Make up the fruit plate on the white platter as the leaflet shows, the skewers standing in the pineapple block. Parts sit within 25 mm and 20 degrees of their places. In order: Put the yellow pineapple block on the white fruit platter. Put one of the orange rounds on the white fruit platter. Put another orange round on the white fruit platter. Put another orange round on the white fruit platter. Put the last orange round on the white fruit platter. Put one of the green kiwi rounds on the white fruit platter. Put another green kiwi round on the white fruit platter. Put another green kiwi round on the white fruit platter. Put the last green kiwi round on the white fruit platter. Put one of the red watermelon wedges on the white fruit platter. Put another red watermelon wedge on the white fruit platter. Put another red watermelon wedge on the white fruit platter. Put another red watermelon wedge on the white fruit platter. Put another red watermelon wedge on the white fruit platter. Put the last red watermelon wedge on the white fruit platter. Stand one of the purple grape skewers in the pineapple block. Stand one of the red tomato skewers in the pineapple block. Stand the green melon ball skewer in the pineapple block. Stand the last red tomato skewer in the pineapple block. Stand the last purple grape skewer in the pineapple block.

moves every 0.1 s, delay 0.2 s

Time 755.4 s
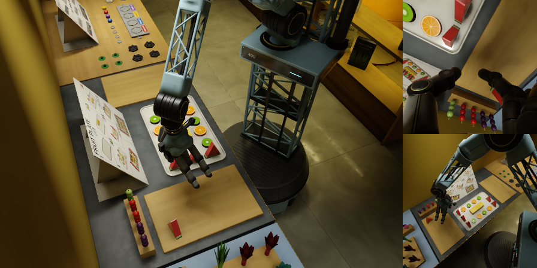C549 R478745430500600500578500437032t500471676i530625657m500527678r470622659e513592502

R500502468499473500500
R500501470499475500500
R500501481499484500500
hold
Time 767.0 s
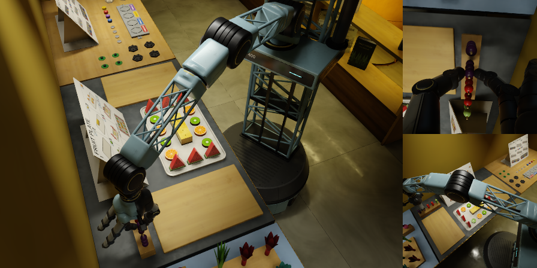C549 R451750376500600500408500461015t500479676i530613667m500518678r470614666e519641460

R503472505i500498501r500499501
R507476512r500497502
R514483522
R521489532i500496502r500499501e519455514
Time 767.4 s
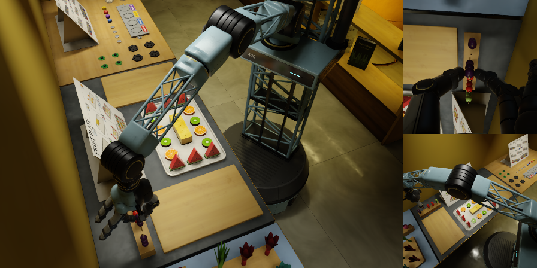C549 R452738378500600500408500461015t500479676i530613667m500518678r470614666e521633462

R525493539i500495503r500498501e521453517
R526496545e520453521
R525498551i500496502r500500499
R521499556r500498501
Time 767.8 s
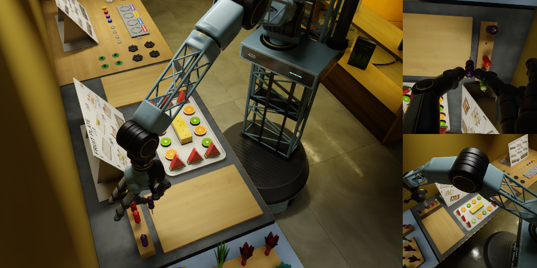C549 R461734392499600500408499461015t500479676i530608669m500518678r470611668e528614468

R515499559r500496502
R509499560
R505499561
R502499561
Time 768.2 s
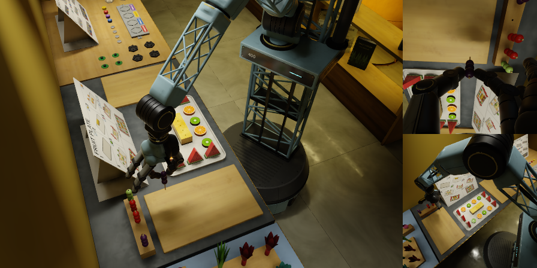C549 R469734417499600499408499461015t500479676i530605671m500518678r470608669e534596480

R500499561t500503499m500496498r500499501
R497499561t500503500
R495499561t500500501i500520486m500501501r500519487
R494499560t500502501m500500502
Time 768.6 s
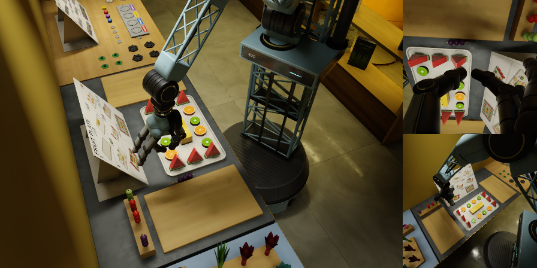C549 R470734443499600499408499461006t500482675i530605671m500512676r470606670e535584493

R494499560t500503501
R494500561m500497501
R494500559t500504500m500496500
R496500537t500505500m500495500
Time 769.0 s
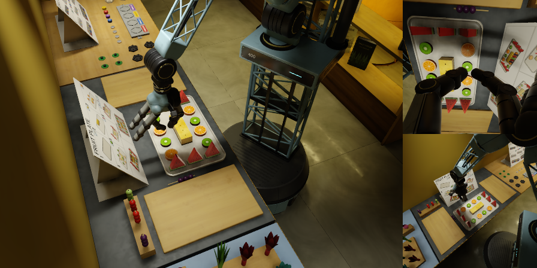C549 R468733470499600500408499461004t500484676i530624658m500512678r470623659e533577507

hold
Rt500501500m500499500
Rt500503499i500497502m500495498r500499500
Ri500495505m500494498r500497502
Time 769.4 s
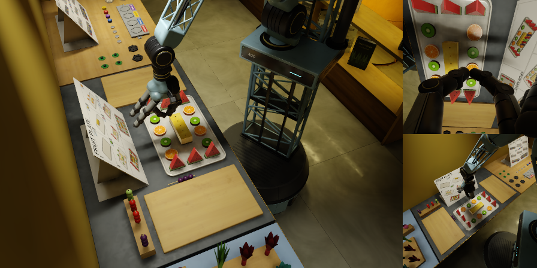C549 R467733482500600500408500461000t500488676i530625657m500509678r470623658e531574515

R501501498500498500500m500495498r500498502
R502503493499493501500t500498499i500499501m500501499r500502498
R504505488499487502500t500491500i500502498m500510500r500503497
R505507483499480503500t500488500i500504496m500514500r500505496
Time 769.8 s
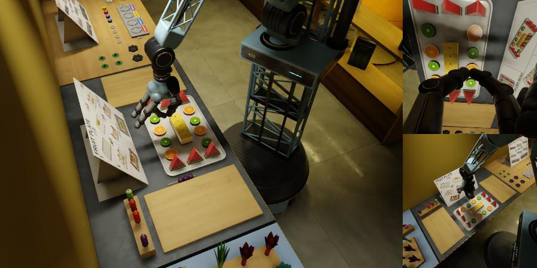C549 R467734482500600500409500459000t500488676i530620661m500508678r470618663e531574514

R506508479498475503500t500489500i500504496r500503497
R506508480497474503500t500493500m500508500r500504497
R505508482496473502500r500505496
R505507483496472502500r500508493
